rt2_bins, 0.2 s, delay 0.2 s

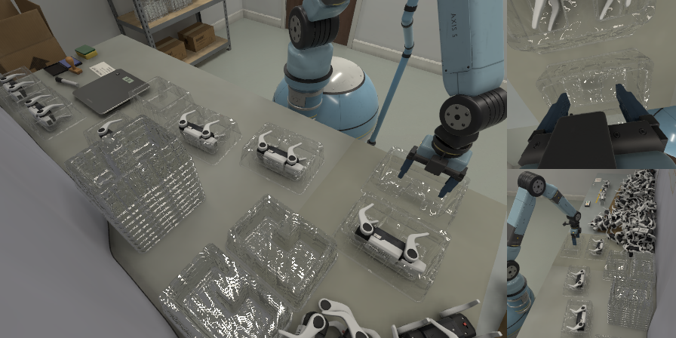R 447 522 87, 0 0 -100, 0 -100 0, 88. Camera 1019 476 653, -47 -44 -77, -64 77 -5

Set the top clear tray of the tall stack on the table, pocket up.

0 128 128 157 128 128 128 0
